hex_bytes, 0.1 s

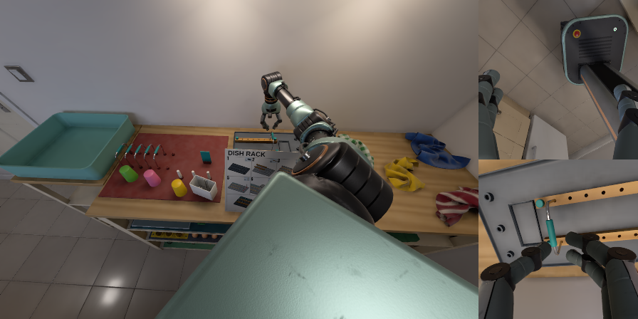R 167 566 682, 13 99 -5, -98 13 15, 16, tips 0 -17 146, 12 16 147, -12 17 147. L -239 734 -216, 6 100 -1, 75 -4 66, 126, tips 0 75 145, 12 -74 147, -12 -74 147. Base. Head -50 51. Camera 1602, 0 78 63, 100 0 0

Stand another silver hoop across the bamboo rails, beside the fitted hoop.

8368CC7BE7C58028C1DFA800800800800800800800800800800800800800800800000800800800800800800800800800800800800800800
